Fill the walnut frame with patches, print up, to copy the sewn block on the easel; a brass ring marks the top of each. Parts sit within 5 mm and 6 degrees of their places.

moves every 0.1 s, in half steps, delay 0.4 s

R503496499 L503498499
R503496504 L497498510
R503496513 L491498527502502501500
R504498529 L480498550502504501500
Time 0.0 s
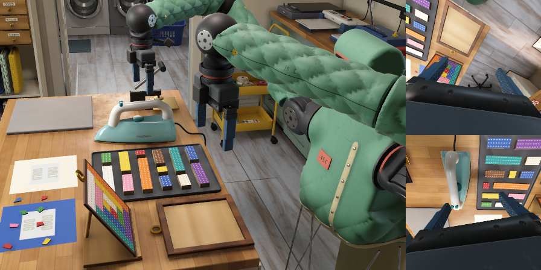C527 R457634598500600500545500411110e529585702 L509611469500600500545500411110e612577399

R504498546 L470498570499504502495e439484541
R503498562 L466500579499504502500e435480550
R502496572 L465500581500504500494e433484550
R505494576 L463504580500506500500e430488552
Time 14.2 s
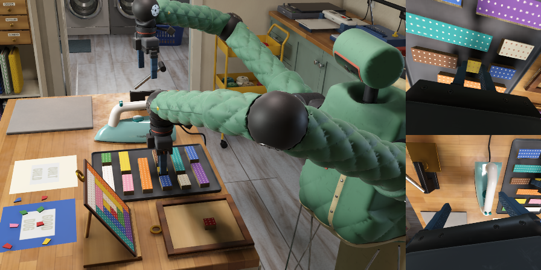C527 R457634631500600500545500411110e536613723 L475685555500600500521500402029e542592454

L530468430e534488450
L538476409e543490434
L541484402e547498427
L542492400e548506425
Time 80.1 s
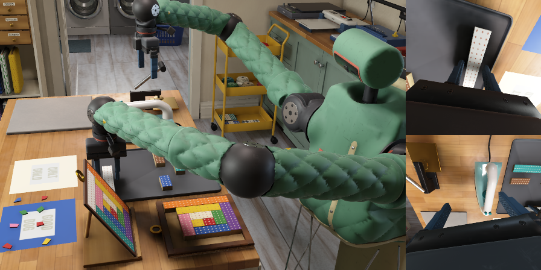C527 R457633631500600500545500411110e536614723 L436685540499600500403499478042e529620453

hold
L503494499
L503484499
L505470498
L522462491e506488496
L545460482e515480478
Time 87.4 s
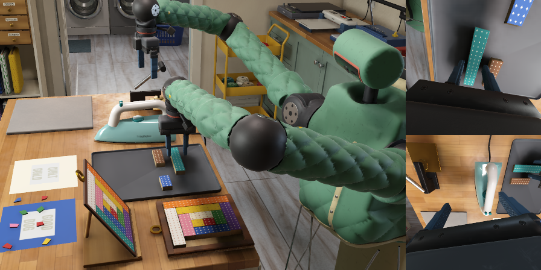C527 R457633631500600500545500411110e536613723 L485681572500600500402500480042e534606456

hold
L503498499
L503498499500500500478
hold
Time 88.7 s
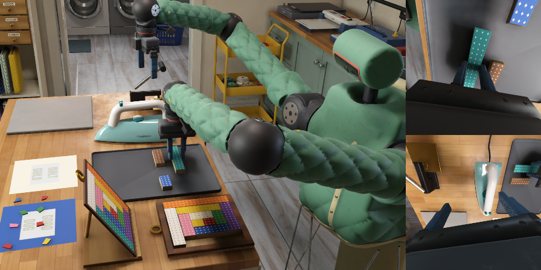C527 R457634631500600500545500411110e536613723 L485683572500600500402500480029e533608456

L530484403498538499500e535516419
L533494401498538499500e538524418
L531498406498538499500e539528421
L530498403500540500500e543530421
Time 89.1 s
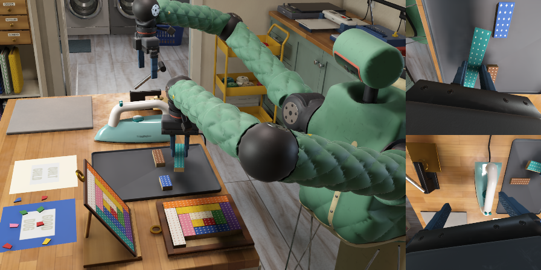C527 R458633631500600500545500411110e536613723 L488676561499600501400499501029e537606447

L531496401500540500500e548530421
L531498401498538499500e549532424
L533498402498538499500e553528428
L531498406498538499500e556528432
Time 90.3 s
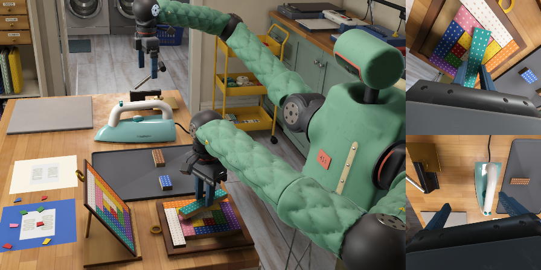C527 R458633631500600500545500411110e536614723 L507675498499600501437499577029e576621394

L514506458498534499500
L508506475499528502500
L504506488499518502500
L504504493
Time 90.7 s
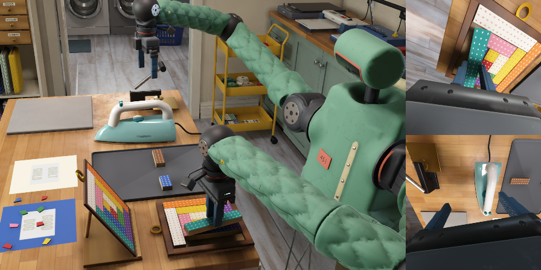C527 R458633631500600500545500411110e536615723 L513676478500600501465499594029e594628381

L504500497500502500500
hold
hold
L504506500
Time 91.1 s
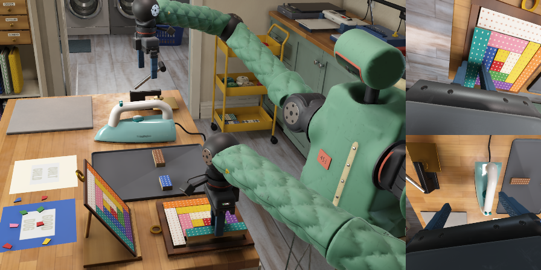C527 R457634631500600500545500411110e536615723 L514678474499600500478500598029e597630380

L504514500
L501514503
L498510504
L498508504
L499506502
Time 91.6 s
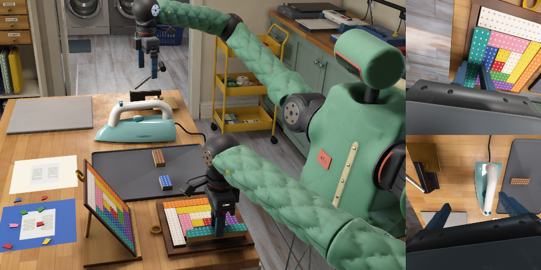C527 R457633631500600500545500411110e536614723 L514679474500600500479500598029e597631379

L502504501
L503502499500500500510
L503500499500500500507
L503498499
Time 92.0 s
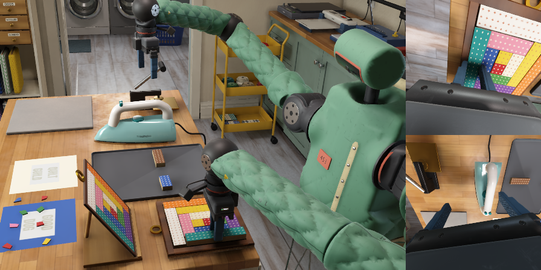C527 R457633631500600500545500411110e536614723 L513682475500600500479500598029e596633380

hold
hold
hold
L503486499
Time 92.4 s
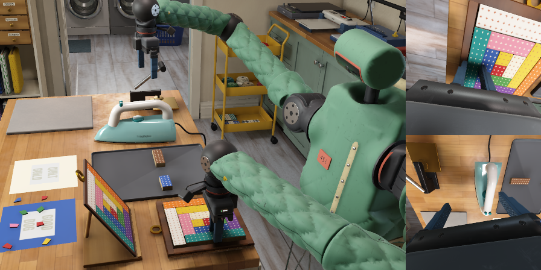C527 R457633631500600500545500411110e536614723 L513683475500600500478500598038e596633380

L503472499e495484506
L506452501
L512434504500500500506
L528422511
L545418518500500500508e510460507
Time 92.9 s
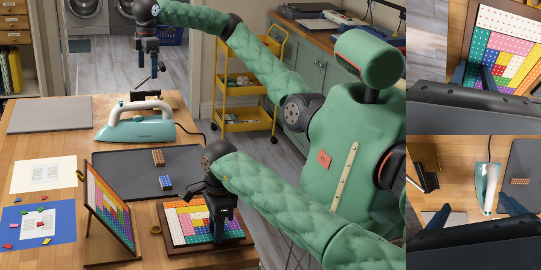C527 R457633631500600500545500411110e536614723 L513682475500600500478500598036e596633380

L559420525e515456505
L570424530500500500508e515460505
L575436533e516466503
L580446533501500498509e518468504
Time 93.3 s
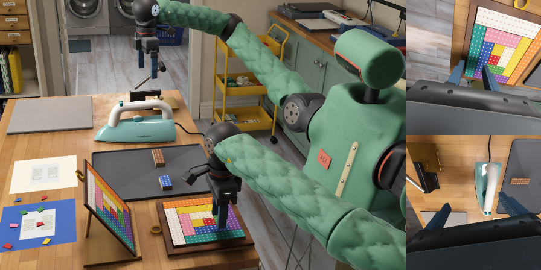C527 R457634631500600500545500411110e536615723 L516669476500600500478500598042e597626381

L581454535e515470505
L581460535501502498507e513472504
L577468534e513474504
L572476531500500500505e511478505
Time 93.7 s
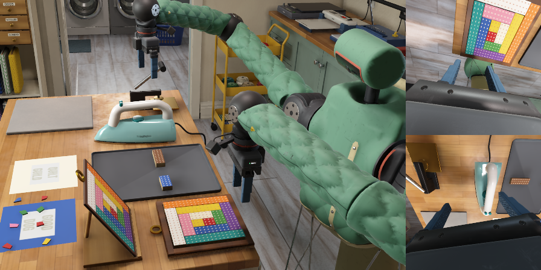C527 R458633631500600500545500411110e536614723 L529654483499600500478500598058e602617381

L565482527e509482504
L550486520e504486504
L534490512501500498500
L521494508
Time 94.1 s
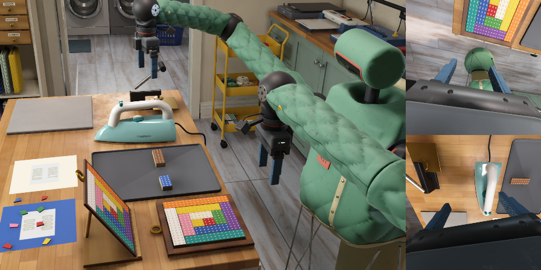C527 R458633631500600500545500411110e536614723 L546646490500600500479500598074e607610382

hold
hold
hold
hold
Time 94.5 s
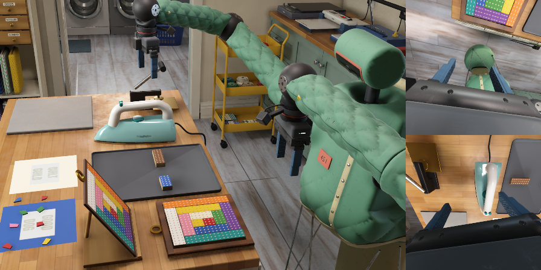C527 R458633631500600500545500411110e536614723 L556643495500600500479500598079e610606383

hold
hold
hold
hold
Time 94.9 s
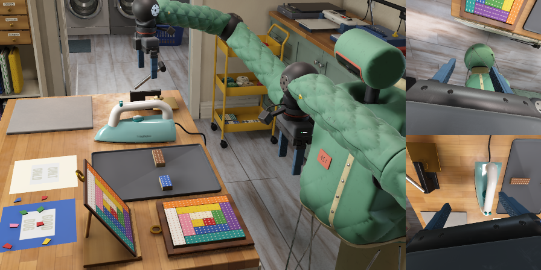C527 R457633631500600500545500411110e536614723 L557643495500600500479500598079e610606383

hold
hold
hold
hold
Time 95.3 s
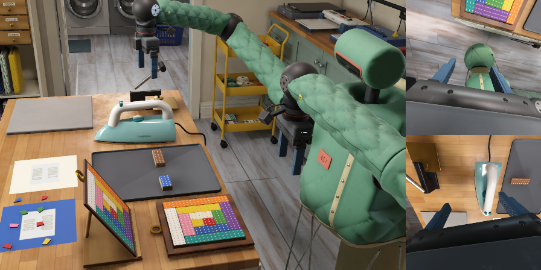C527 R457633631500600500545500411110e536614723 L557643495500600500479500598079e610606383

hold
hold
hold
hold
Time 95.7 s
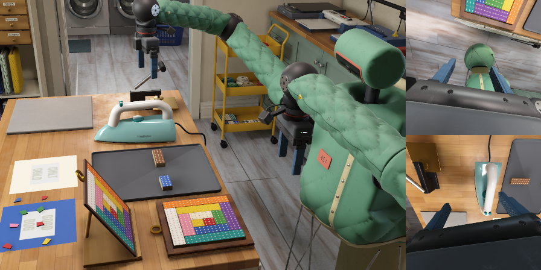C527 R457633631500600500545500411110e536614723 L557643495500600500479500598079e610606383

done
